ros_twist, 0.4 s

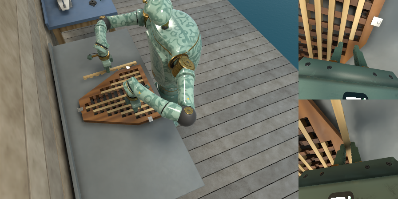R 466 -53 82, 1 0 -100, 2 -100 0, 15. L 397 288 104, 0 0 -100, 0 100 0, 30. Base. Camera 526 813 1080, -20 -48 -86, -93 37 1

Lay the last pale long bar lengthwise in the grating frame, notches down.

right_twist: {linear: {x: 0.002, y: 0.219, z: 0.001}, angular: {x: 0.00, y: 0.00, z: -0.02}}
right_gripper: {position: 0.000}
left_twist: {linear: {x: 0.013, y: 0.119, z: 0.000}, angular: {x: 0.00, y: 0.00, z: 0.00}}
left_gripper: {position: 0.030}
cmd_vel: {linear: {x: 0.000, y: 0.000}, angular: {z: 0.000}}
